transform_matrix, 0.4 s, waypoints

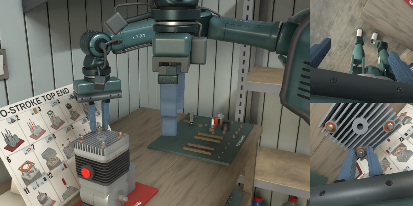R 580 -105 218, 1 0 -100, 80 59 1, 21. L 357 179 359, 0 0 -100, 0 -100 0, 110. Base. Camera 307 642 516, 16 -94 -29, -99 -17 0
right matrix: -0.595 0.804 0.010 0.580 0.804 0.595 0.001 -0.105 -0.005 0.009 -1.000 0.218; gripper: 0.021
left matrix: 1.000 0.002 0.000 0.357 0.002 -1.000 -0.001 0.179 0.000 0.001 -1.000 0.359; gripper: 0.110
base: 0.000 0.000 0.000

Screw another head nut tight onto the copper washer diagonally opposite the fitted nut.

right matrix: -0.994 0.107 0.012 0.580 0.107 0.994 0.009 -0.105 -0.011 0.010 -1.000 0.218; gripper: 0.000
